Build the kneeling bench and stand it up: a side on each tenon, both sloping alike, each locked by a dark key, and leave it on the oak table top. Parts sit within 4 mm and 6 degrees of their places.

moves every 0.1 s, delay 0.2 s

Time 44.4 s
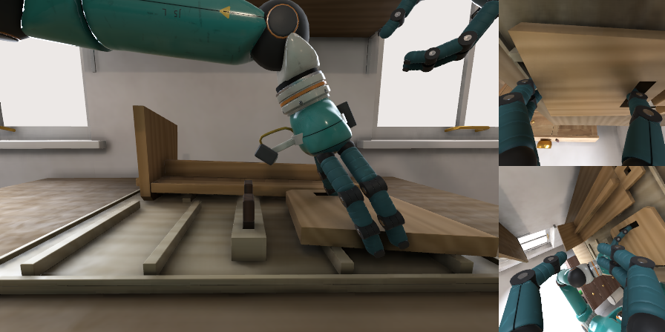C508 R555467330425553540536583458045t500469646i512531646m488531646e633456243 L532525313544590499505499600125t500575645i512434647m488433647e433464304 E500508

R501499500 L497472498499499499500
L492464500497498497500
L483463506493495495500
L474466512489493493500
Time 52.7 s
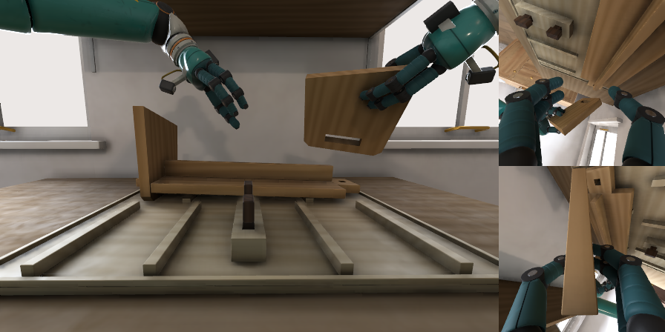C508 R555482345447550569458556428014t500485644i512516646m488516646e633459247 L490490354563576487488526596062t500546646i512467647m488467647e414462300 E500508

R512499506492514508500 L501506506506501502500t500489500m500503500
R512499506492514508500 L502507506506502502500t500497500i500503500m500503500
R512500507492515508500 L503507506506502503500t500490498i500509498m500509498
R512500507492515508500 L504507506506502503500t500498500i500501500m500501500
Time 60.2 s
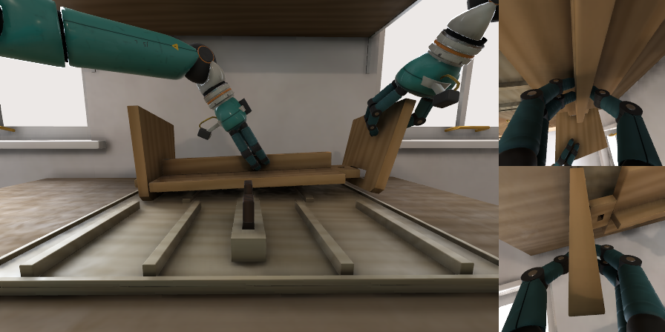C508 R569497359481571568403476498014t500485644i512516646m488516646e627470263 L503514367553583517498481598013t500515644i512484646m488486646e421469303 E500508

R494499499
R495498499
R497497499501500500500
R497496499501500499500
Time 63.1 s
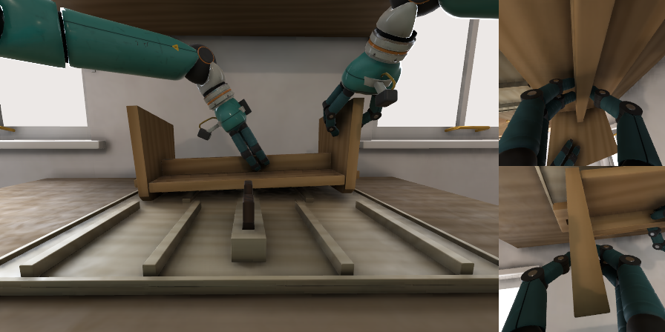C508 R548496359492572569400492497014t500484645i512515646m488516646e614473280 L503514367553583517498482598013t500515644i512484646m488486646e421469303 E500508

R500500499 L500496499501500500500
R501502499 L500497499501500501500
R501504499500500502500 L501498499
R502504499500500503500 L501499499500500501500
R502503499 L501498499500500501500
R501502499 L501497499501500501500
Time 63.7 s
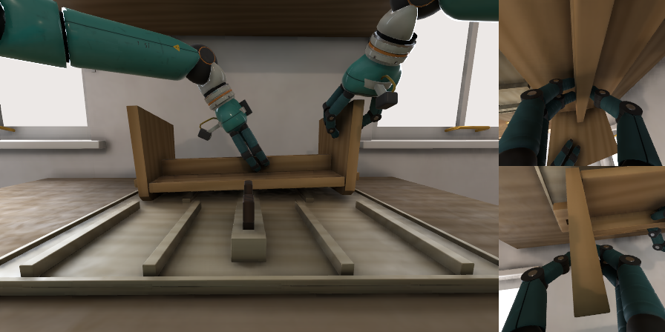C508 R548498359491572569400491497014t500484645i512515646m488516646e615474280 L504515367552584517498481598013t500515644i512484646m488486646e422469303 E500508

L500497499
hold
hold
R500500499t500511496i500492497m500489496 L500498499500500500500t500490496i500510497m500508498
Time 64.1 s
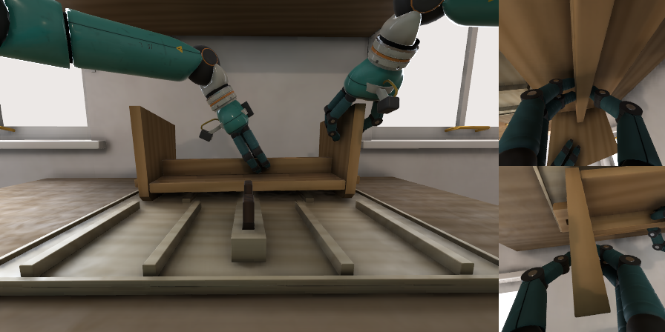C508 R548499359491572569401490497014t500484645i512515646m488516646e615474279 L504516367551584517498481598013t500515644i512484646m488486646e422469303 E500508

Rt500499500i500499500m500499500 Lt500499500i500501500m500501500
R500499499500500501500t500499500i500501500m500501500 Lt500501500i500499500m500499500
R500497500t500498500i500503500m500503500 Lt500502499i500498499m500498499
Rt500498500i500504500m500504500 Lt500503499i500497499m500496499
Rt500492500i500509500m500508500 Lt500508500i500492500m500491500
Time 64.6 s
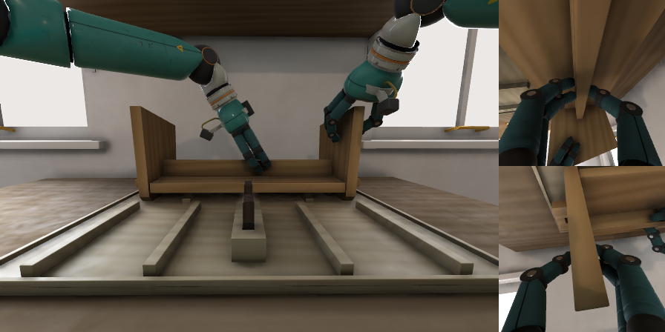C508 R548499359490572569401490496017t500482645i512516647m488517647e615475279 L504515367552584517498481598016t500517645i512482646m488484646e423469303 E500508

Rt500488500i500512500m500511500 L499502500t500513501i500490501m500488501
Li500492501m500490501
Rt500495500 Li500495501
hold
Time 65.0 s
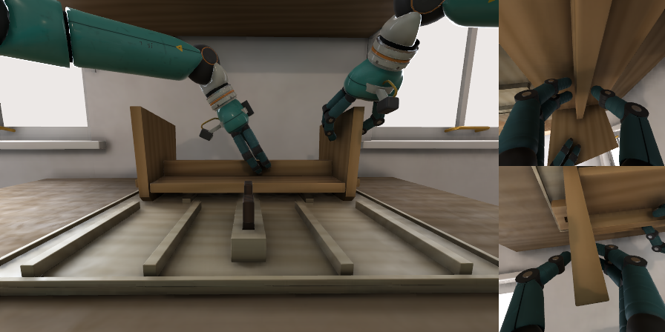C508 R548499359490572569401489497033t500474645i512524647m488525647e615475279 L504515367551584517498481598032t500525645i512475646m488476646e423469303 E500508

hold
Li500499500m500499500
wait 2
R500495496 L500493500
R500487489 L500481500
R500478482 L498469491
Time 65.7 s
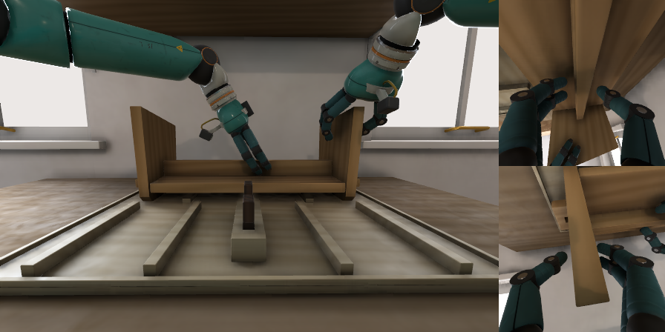C508 R548499359490572569401489497043t500469645i512530647m488530647e615475279 L504515367551584517498481598044t500531645i512470647m488470647e423469303 E500508

R500472476 L496464476499500500500
R501467473500499500500 L490468459498501500500
R504465471499498499500 L481480445497501501500
R514473478495493495500 L471490441496501500500
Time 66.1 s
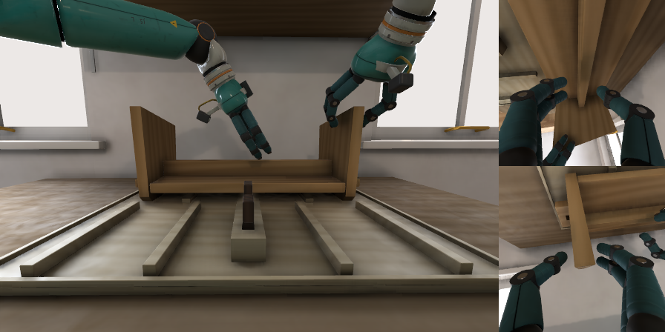C508 R548489350490571569401489496043t500469645i512530647m488530647e618469276 L503502360551584517498482598044t500531645i512470647m488470647e415461301 E500508

R528487492490485489500 L462494444496502499500
R536501505488478487500 L453498450496502499500
R535511512487475488500 L446500457496502499500e446495458
R530518517488473490500t500491500i500508500m500508500 L441503465496502499500t500509500i500491500m500491500
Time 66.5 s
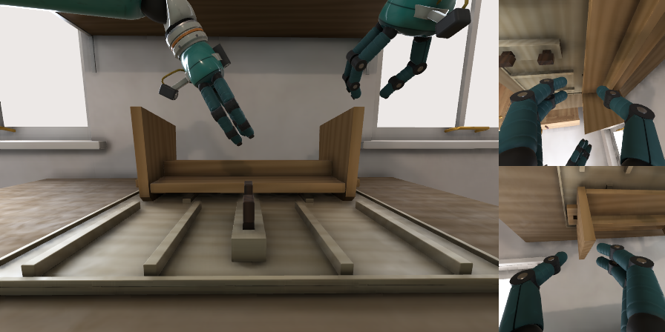C508 R557480343488579560402499481043t500469645i512530647m488530647e622463270 L490497336552584513500485599044t500531645i512470647m488470647e393458289 E500508

R523524519490472493500t500483500i500517500m500517500 L437505473496503498500t500517500i500483500m500483500
R517528521492471495500t500477500i500524500m500524500 L434508483497503498500t500524500i500476500m500476500
R512531523493470498500t500482500i500519500m500519500 L432511494497502497500t500518500
R506533524495470500500t500489500 L434514508497502497500
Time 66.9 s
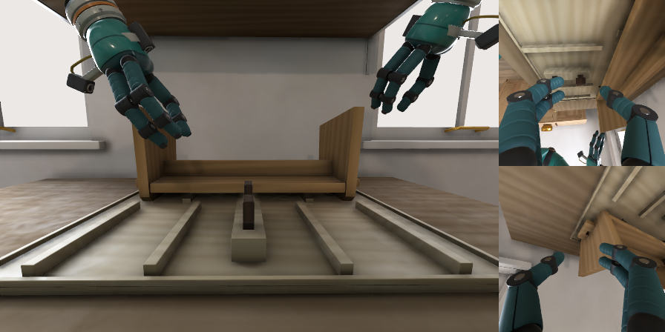C508 R568489350478589539417504444066t500458646i512541647m488541647e621467272 L464499322554584508502490599067t500543645i512459647m488459647e373457268 E500508

R502534524497470503500 L439517523498502496500
R497533523500470505500 L450519537499502496500
R493532521502470507500 L464521551500502496500m500499500e512516527
R490528518504471509500 L480522559500502497500e523519541
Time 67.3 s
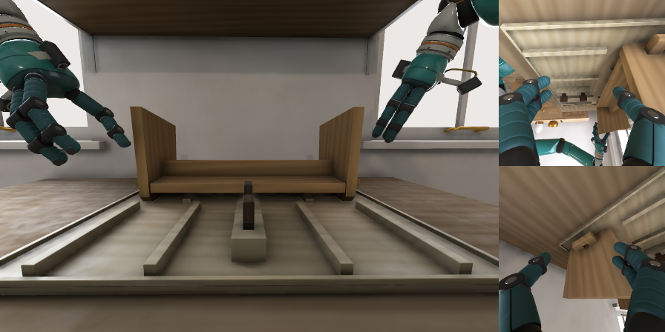C508 R570503359462591519450497413095t500443646i512555647m488555647e613475282 L436505328559581504504492600095t500557645i512445647m488445647e368460260 E500508

R487524515507474510500 L495520561501501498500
R485520511508477510500 L504517557501501498500
R486514507508482509500 L509513548
R488509505507487508500 L510510537501500499500
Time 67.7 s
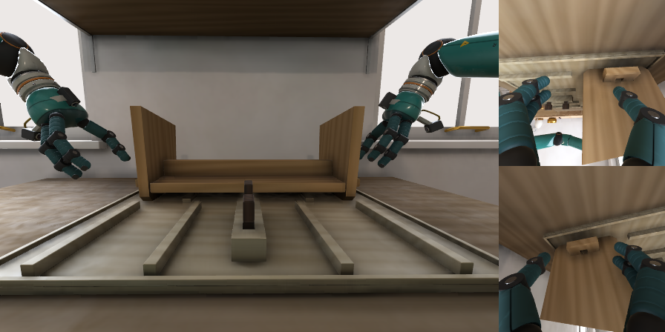C508 R565514366445583506489500401095t500443646i512556647m488556647e602481290 L429513352563578502506492599095t500557645i512445647m488444647e380469280 E500508

R493505502505491505500 L508506524
R496503501503495503500 L505503515
R498501501502498501500 L503502508
R499501500501499500500
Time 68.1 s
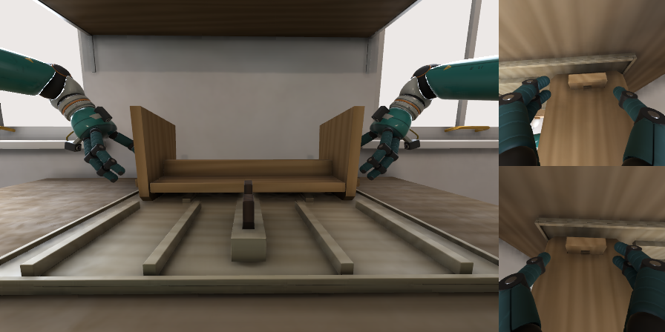C508 R560518368437577502506508400095t500443646i512556647m488556647e598483292 L432517365565576502507492599095t500557645i512445647m488444647e391472289 E500508

hold
L500499501501500500500
hold
L500500500
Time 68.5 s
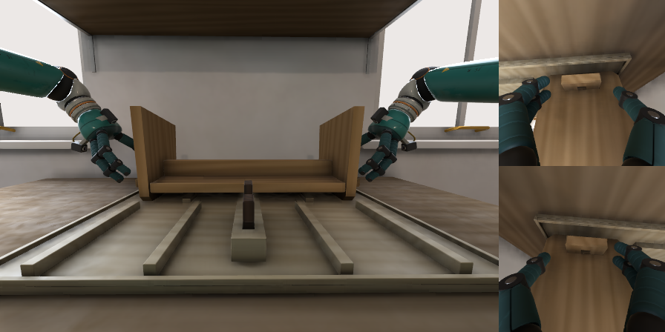C508 R560518368436577502509510401095t500443646i512556647m488556647e598483293 L433518367564577503507491599095t500557645i512445647m488444647e393473291 E500508

hold
hold
hold
hold
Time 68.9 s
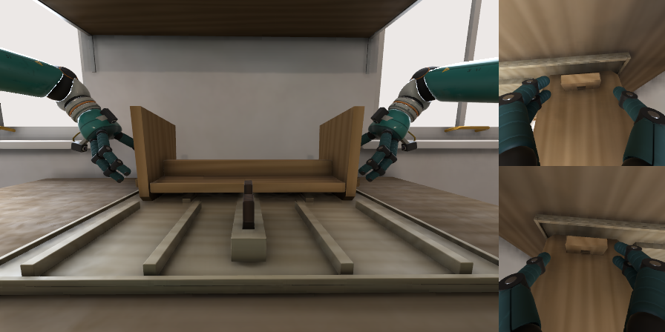C508 R560518368436577502509510401095t500443646i512556647m488556647e598483293 L433517367564577503507490599095t500557645i512445647m488444647e393473290 E500508

R500500501 L500501501
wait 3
R499503500t500501500i500499500 L503503500
R498506499t500502500i500498500m500498500 L505506500t500499500
R496510498t500505500 L507509500t500495500i500502500m500503500
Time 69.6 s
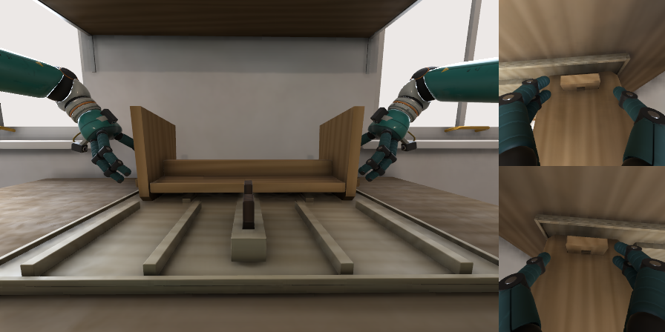C508 R560518368436577502509510401095t500443646i512556647m488556647e597483293 L433518367564577503507490599095t500557645i512445647m488444647e393473291 E500508

R495511498500501501500t500502500i500498500 L508510499500499501500t500497500
R495511498t500503500i500498500m500498500 L508511499t500497500i500502500
R496510497t500507500i500494500m500494500 L507511500t500492501i500506501m500506501
R496508498t500501500i500499500m500499500 L507509501501500500500t500500501i500501500m500502500
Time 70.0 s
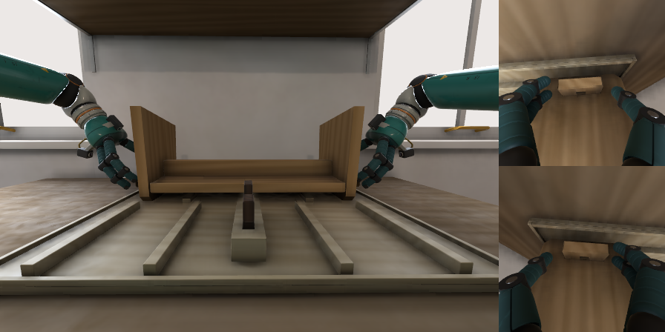C508 R558523367436576502508509401090t500447646i512553647m488554647e598486292 L436522367564577504506490599090t500553645i512446647m488447647e393475290 E500508

R497507499t500505500i500495500m500495500 L505507500t500496500i500504500m500505500
Rt500497500i500501500m500501500 Lt500503499i500499499m500498499
hold
hold
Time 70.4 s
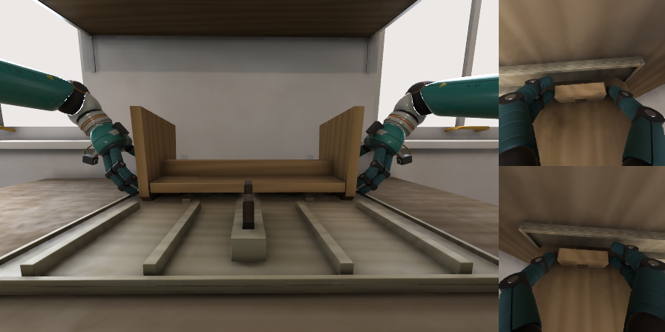C508 R557526366435576502508510401082t500451646i512549647m488550647e599488291 L438525367563577504506490599082t500550646i512450647m488451647e393476290 E500508

Rt500508500i500491500m500491500 Lt500492500i500508500m500510500
Rt500512500i500489500m500489500 Lt500487500i500512500m500513500
R500500500t500511500i500489500m500489500 Li500512500m500513500
Rt500506500i500488500m500488500 Li500512500m500512500
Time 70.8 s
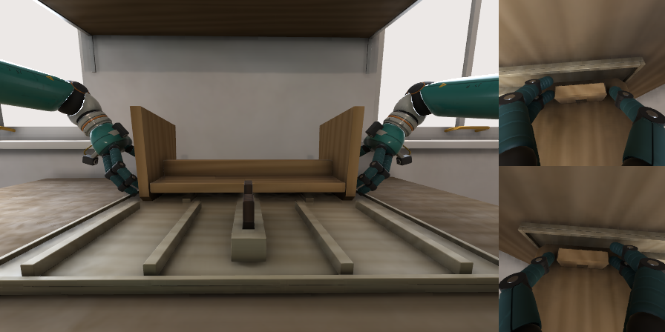C508 R557526367435576502508510401077t500452646i512547647m488547647e599488291 L438525367563577504506490599078t500548645i512452647m488453646e393476290 E500508

Rt500494500i500500499m500500499 Lt500508500i500507500m500501500
Rt500502499i500495499m500494499 Lt500498500m500507500
Rt500515498i500489498m500488498 Lt500486498i500512498m500514498
Rt500523496i500481497m500480497 Lt500476497i500518497m500520497
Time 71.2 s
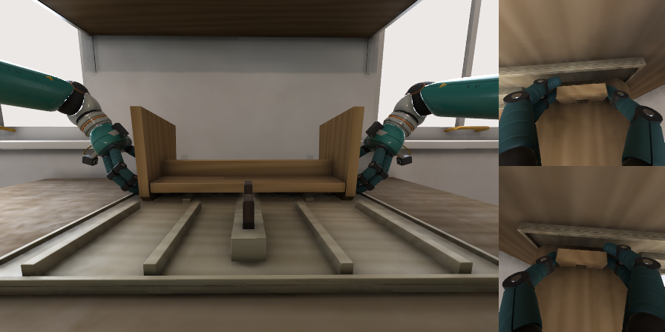C508 R557526366435576502508510401067t500456646i512540647m488541647e599488291 L438525367563577504506490599067t500545645i512462647m488459647e393476290 E500508

Lt500480497i500516497
Rt500525494i500478496m500474495 Lt500474494i500518496m500527494
Rt500526494i500483497m500472495 Lt500474494i500515497m500529494
Lt500474494i500512498
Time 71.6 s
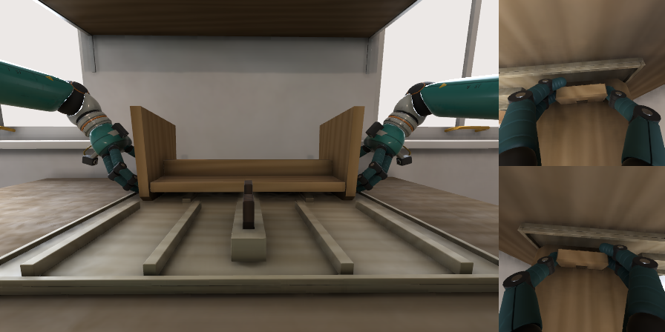C508 R557526366435576502508510401059t500460645i512531646m488540646e599488291 L438525367564577504506489599058t500540645i512471645m488460646e393476290 E500508

Rt500526494i500490498m500471494 Lt500474494i500508499m500530494
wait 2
R500494499 L501495500
R500489499499501501500 L501489499499499499500
R500482496498502503500 L501482496498499497500
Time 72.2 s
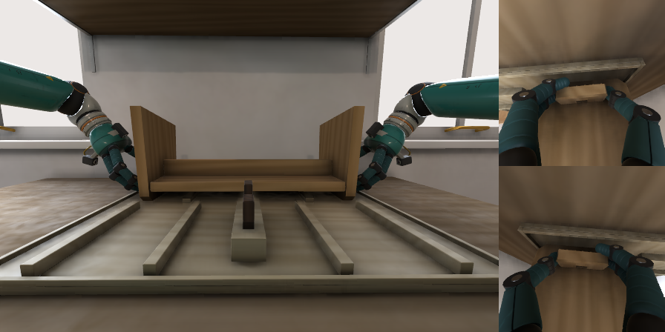C508 R557526366435576502509510401057t500460645i512528646m488540646e599488291 L438525367564577504507489599056t500540645i512474646m488460646e393476290 E500508

R500478491495502505500 L500477491496499495500
R501476484491501507500 L499473484492498492500
R501474478487502510500 L499473479488498489500
R502475474485503513500 L499476474485497487500
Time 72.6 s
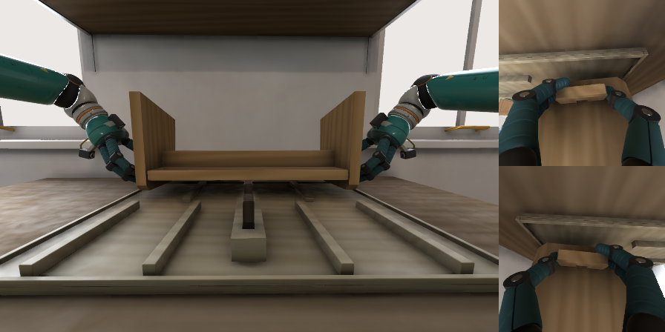C508 R557519362430571497508503400056t500460645i512527646m488540646e600486290 L438518363569572499505496600055t500540645i512475646m488460647e391474289 E500508

R502478471484504515500i500493499 L499479471484496485500i500505499
R502481470482505517500 L499480470483495484500
R502482470481507517500i500497500m500470494 L499482471482494483500
R501483474480508517500 L499483474481492482500i500502499m500532493
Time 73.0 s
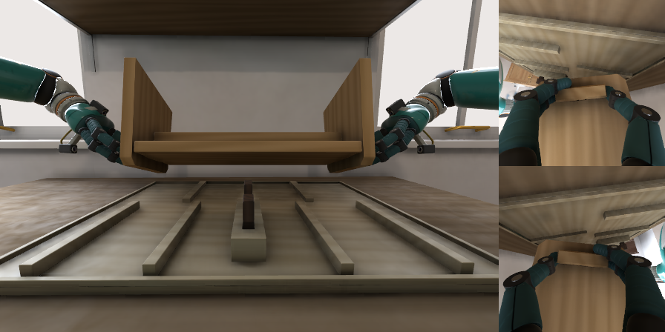C508 R557509351416553486504480402054t500460645i512523645m488540646e607490285 L438509351583554487503519598054t500539645i512478645m488459647e385476284 E500508

R501484478479509517500 L499484478480491482500
R501484484478511517500 L499484485478489483500i500499500
R501485490476512515500t500524494i500492497m500472494 L500485490476488485500t500476494i500507498m500529494e486502484
R500486494475512513500 L500485494475488487500e488498486
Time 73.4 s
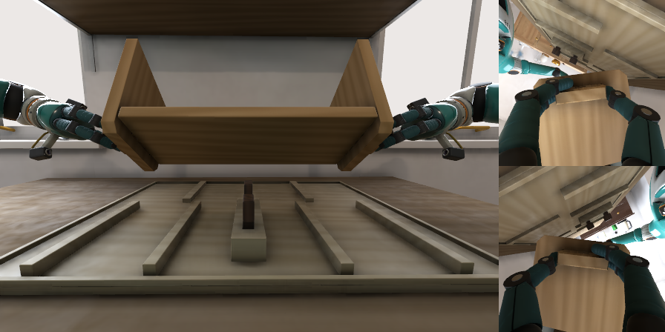C508 R557503342406529485501455411053t500461645i512522645m488541647e613495278 L439503342594530486499544590053t500539645i512480644m488459647e379479277 E500508

R500486496474512511500 L500485496474488489500
R500486497473512508500 L500485497473488492500
R500486497473511506500i500501500 L500486497473489494500
R500487497474508503500 L500487497475492496500
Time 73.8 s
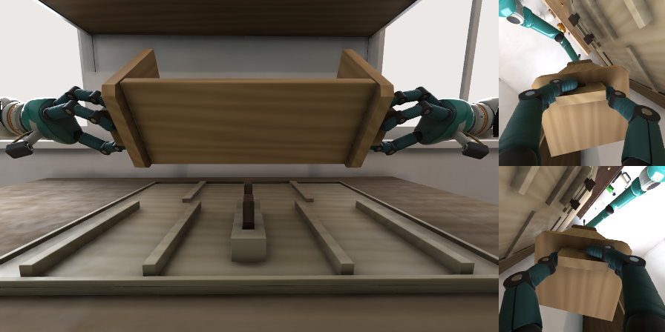C508 R556498340400508496497424435050t500461645i512514642m488541646e618500269 L439497341600509496496575566050t500540645i512486643m488459647e373479271 E500508

R500488498476506502500 L500488498477494498500
R500489499478504501500 L500489499478497499500
R500489498479501500500 L500489499479499500500
R500489499479500499500 L500490499480500501500
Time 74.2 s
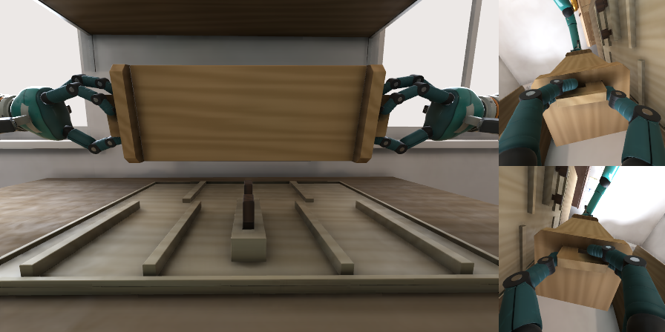C508 R556493340400503505495404473051t500460645i512516642m488540646e624496262 L439492340600504505495596528050t500540645i512486643m488460647e369474265 E500508

R500491499480500499500 L500491499480500501500
R500492500480500500500 L500492501480500500500
R500493502480500500500 L500493502480500500500
R501494505480501499500 L500493505480500501500
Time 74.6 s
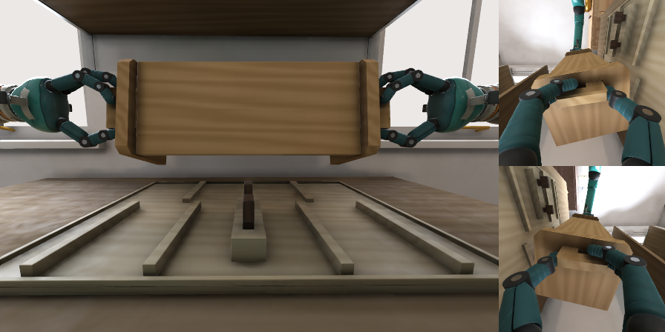C508 R556490339400505504495400501051t500460645i512516642m488540646e625492263 L439489340600505504495600500050t500541645i512486643m488460647e370472265 E500508

R500495507479500499500 L500495507479500501500
R500495510479500499500 L500496510479500501500
R500496512479500499500 L499497512480500501500
R500497513480500499500 L500497514480500501500
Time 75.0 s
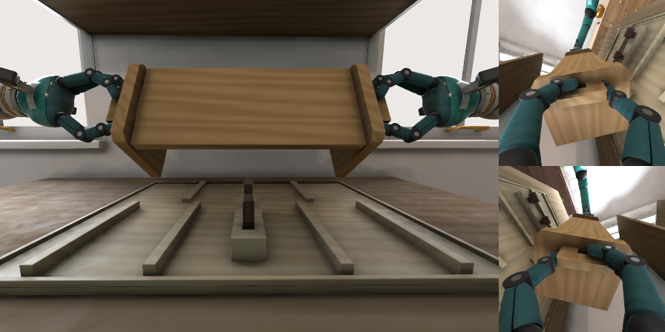C508 R556488342400506502495406534051t500460645i512516642m488540646e624488266 L439487343600506502495594467050t500541645i512486643m488460647e371471268 E500508

R500498514480500499500 L500498514479501501500
R500500515479500499500 L500500515479501501500
R500502515479500499500 L500503515479500501500
R500504514479500499500 L500504514479500501500
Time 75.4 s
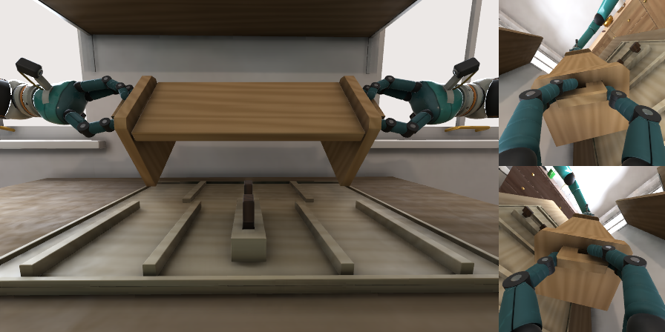C508 R556488349400507500495422562051t500460645i512516642m488540646e620486273 L439487349600506500495579439050t500541645i512486643m488460647e376472275 E500508

R500505512479500499500 L500505512479501501500
R500505510479500499500 L500505510479501501500
R500504508480499499500 L500505508480501501500
R500501505483499500500 L500501505483501500500
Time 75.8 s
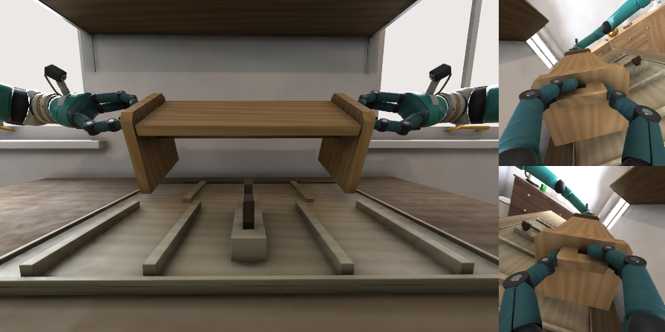C508 R556491355400507498495446584051t500460645i512516642m488540646e613486280 L439490356600506498495555416050t500540645i512486643m488460647e383474282 E500508

R500500503486500500500 L500500502486501500500
R501499500491499499500 L500499500491501500500
R500498499496499499500 L500498499496501501500
hold
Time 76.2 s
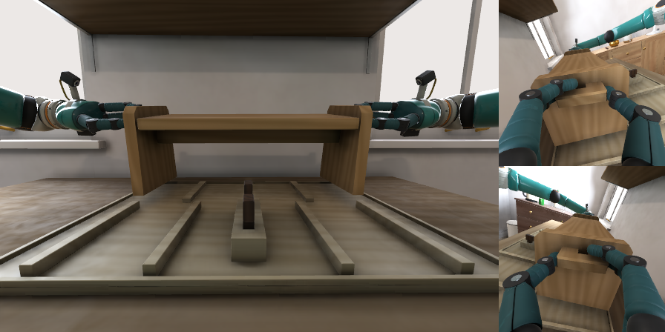C508 R556492357400506497495469595051t500460645i512516642m488540646e609485284 L439492358600505497495532405050t500540645i512486643m488460647e388476286 E500508

R500498498500499500500 L500498498500501500500
L500498498
R501498499500499500500
L500497499500502500500
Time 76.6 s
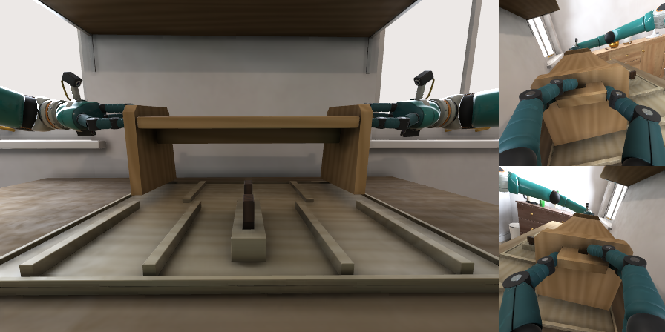C508 R556492357400506496495471596051t500460645i512516642m488540646e608485285 L439492358600505497495530405050t500540645i512486643m488460647e388476287 E500508

hold
hold
R500497498
hold
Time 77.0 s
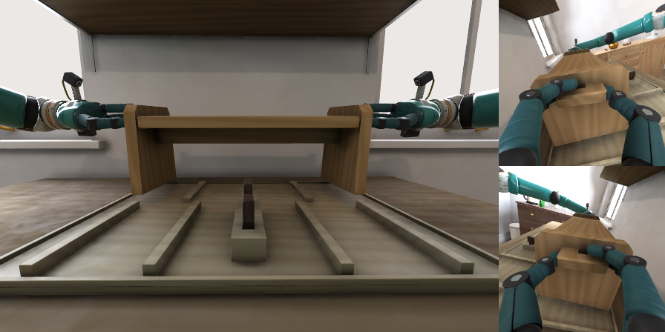C508 R556492357400506496495471596051t500460645i512516642m488540646e608485285 L439492358600505496495529405050t500540645i512486643m488460647e389477287 E500508

R500499499 L500499498e500496499
R500501499501499500500e498501500 L500501498501501500500e501497499
R500503499e497500500 L500503499
R500502499502499500500e496500500 L500502499502501500500
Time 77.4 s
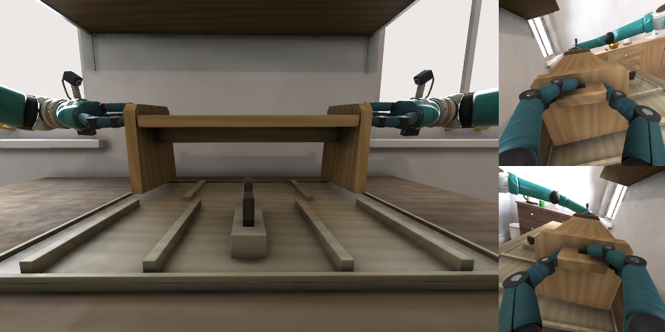C508 R556492357400507496495471596051t500460645i512516642m488540646e608485285 L439492358600505497495529405050t500540645i512486643m488460647e388475287 E500508

R500509499501499500500e496504500 L500509498
R500505499 L500504499502501500500
R500504498501499500500 L500504499
R500503499 L500503499
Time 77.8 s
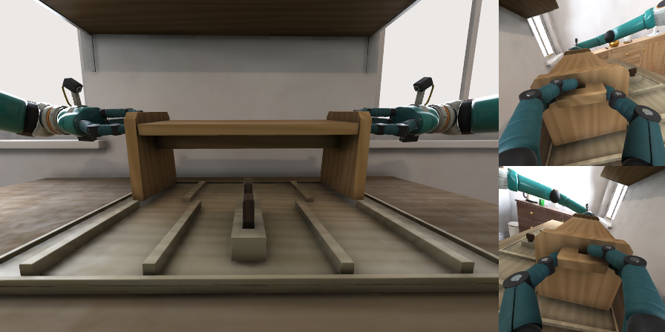C508 R556496357400506496495470595050t500460645i512516642m488540646e607487285 L439495358600505497495531405050t500540645i512486643m488460647e389477287 E500508

R500502499 L500502498
R500501499 L500501498
L500500499
R500500499 L500500499
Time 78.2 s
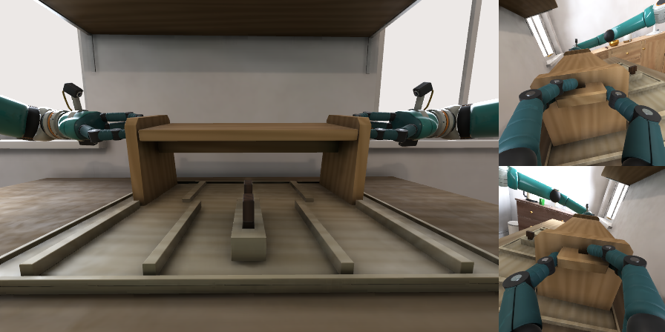C508 R556497358400506496495469595050t500460645i512516642m488540646e607488285 L439497358600505497495532405050t500540645i512486643m488460647e390478288 E500508

hold
hold
R500500499t500513498m500486498 L500501499500500500500t500487498m500515498
Rt500499500m500499500 Lt500501500m500501500
R500500499t500498500i500502500m500501500 Lt500502500i500498500m500499500
